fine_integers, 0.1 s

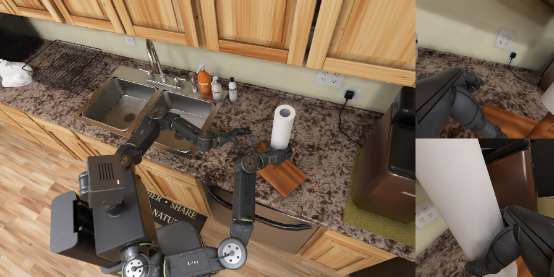R 710 36 199, 57 68 -47, 79 -62 7, 60, tips 13 2 104, 18 75 105, 4 74 105, -10 75 102, -23 70 92. L 621 154 121, 66 -56 -49, -67 -74 -5, 81, tips 13 11 103, 18 -88 105, 3 -90 105, -11 -91 102, -23 -88 86. Camera 356 -423 1076, 9 57 -82, 93 -34 -13
71019,3575,19859,-21304,-10892,-13313,5995,1296,184,10397,1797,7473,10520,353,7406,10526,-1037,7482,10181,-2340,7011,9173,62147,15435,12114,22888,-9212,13667,8060,1259,1053,10315,1752,-8789,10464,337,-8984,10537,-1096,-9061,10246,-2341,-8760,8589

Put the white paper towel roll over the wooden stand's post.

71008,3582,14474,-21333,-10902,-13252,5581,1241,521,10449,1807,7385,10530,377,7305,10524,-982,7380,10186,-2348,7013,9172,62147,15477,12098,22890,-9212,13673,8060,1263,1043,10317,1720,-8919,10403,341,-9000,10535,-1091,-9057,10249,-2332,-8779,8601
